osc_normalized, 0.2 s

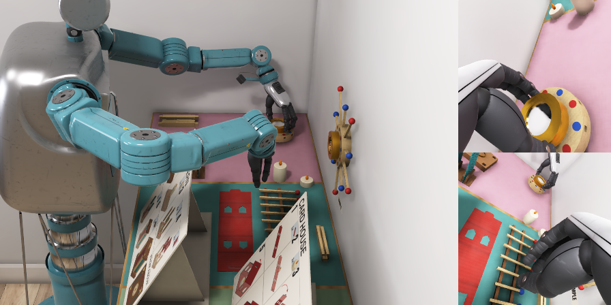R 491 -268 190, -1 0 -100, 45 89 0, 12, tips 15 33 125, 21 60 125, 4 60 125. L 668 244 49, 0 0 -100, -58 81 0, 61, tips 8 -9 124, 22 -85 126, 5 -86 126. Base. Camera 191 -1539 1067, 15 84 -52, 99 -17 1

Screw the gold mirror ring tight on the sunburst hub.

[0.000, 0.000, 0.000, 0.000, 0.000, 0.000, 0.75, 0.000, 0.000, 0.000, 0.000, 0.000, 0.000, 0.000, 0.000, 0.000, -0.089, -0.129, 0.073, -0.003, 0.004, -0.093, 0.03, 0.014, 0.001, -0.003, 0.000, 0.000, 0.000, -0.002, 0.006, -0.003, 0.000, 0.000, 0.000]
